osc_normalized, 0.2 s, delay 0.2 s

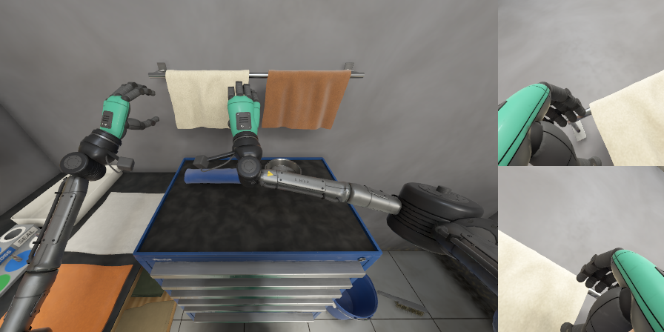R 577 40 428, 98 13 -14, 14 0 99, 56, tips 15 11 124, 21 82 125, 4 82 125, -13 83 121, -28 85 110. L 582 278 424, 92 -36 -15, -15 4 -99, 56, tips 15 -11 124, 21 -82 125, 4 -82 125, -13 -82 121, -28 -85 109. Base. Head 0 36. Camera 100 0 580, 79 0 -61, 0 -100 0

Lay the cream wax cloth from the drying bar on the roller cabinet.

[0.068, -0.001, 0.077, -0.001, -0.042, -0.001, -0.17, 0.000, 0.000, 0.000, 0.000, 0.000, 0.000, 0.000, 0.000, 0.000, 0.000, 0.000, 0.000, 0.000, 0.000, 0.000, 0.065, -0.092, 0.083, -0.015, -0.039, 0.092, -0.17, 0.000, 0.000, 0.000, 0.000, 0.000, 0.000, 0.000, 0.000, 0.000, 0.000, 0.000, 0.000, 0.000, 0.000, 0.000, 0.000, 0.000, 0.000, 0.000, 0.000]
